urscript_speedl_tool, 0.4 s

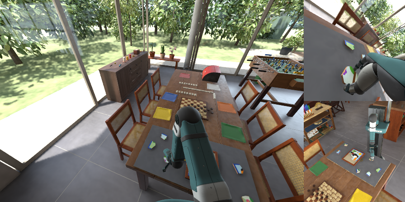R 126 889 421, 15 99 7, -33 -1 94, 32, tips 15 14 124, 15 76 125, 6 45 63. Base. Camera 1715, 0 61 80, 100 0 0

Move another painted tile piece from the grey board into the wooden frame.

speedl(in_tool([-0.199, -0.057, 0.024, 0.18, 0.06, 0.51]), a=5)
rq_move(210)
set_thumb([0.000, 0.000, 0.000])
set_index([0.000, 0.000, 0.000])
set_middle([0.000, 0.000, 0.000])
set_base([0.000, 0.000, 0.000])
